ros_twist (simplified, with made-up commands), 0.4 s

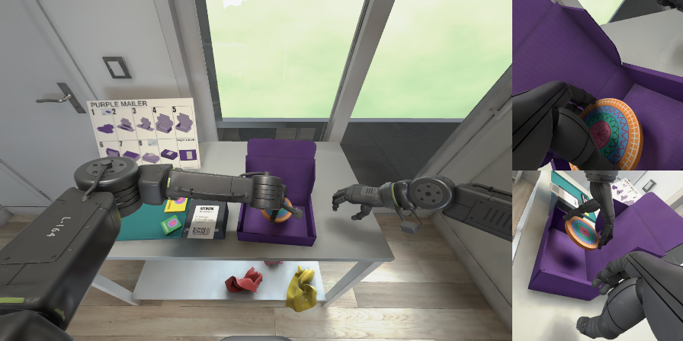R 438 -255 943, 8 12 -99, 54 83 14, 40, tips 13 13 104, 18 66 105, 3 65 105, -11 66 102, -23 67 92. L 478 -71 911, 0 0 -100, -92 39 0, 81, tips 13 15 101, 18 -90 104, 3 -92 105, -11 -89 102, -23 -82 88. Base. Head 0 45. Camera 135 -2 1415, 71 0 -71, 0 -100 0

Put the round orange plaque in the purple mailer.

right_twist: {linear: {x: 0.000, y: 0.000, z: 0.000}, angular: {x: 0.00, y: 0.00, z: 0.00}}
right_gripper: {position: 0.040}
right_thumb: {thumb_x: 0.000, thumb_y: 0.000, thumb_z: 0.000}
right_index: {index_x: 0.000, index_y: 0.000, index_z: 0.000}
right_middle: {middle_x: 0.000, middle_y: 0.000, middle_z: 0.000}
right_ring: {ring_x: 0.000, ring_y: 0.000, ring_z: 0.000}
right_little: {little_x: 0.000, little_y: 0.000, little_z: 0.000}
left_twist: {linear: {x: 0.004, y: 0.000, z: -0.060}, angular: {x: 0.00, y: 0.00, z: 0.00}}
left_gripper: {position: 0.079}
left_thumb: {thumb_x: 0.000, thumb_y: 0.000, thumb_z: 0.000}
left_index: {index_x: 0.000, index_y: 0.000, index_z: 0.000}
left_middle: {middle_x: 0.000, middle_y: 0.000, middle_z: 0.000}
left_ring: {ring_x: 0.000, ring_y: 0.000, ring_z: 0.000}
left_little: {little_x: 0.000, little_y: 0.000, little_z: 0.000}
cmd_vel: {linear: {x: 0.000, y: 0.000}, angular: {z: 0.000}}
head: {pan: 0.00, tilt: 0.00}
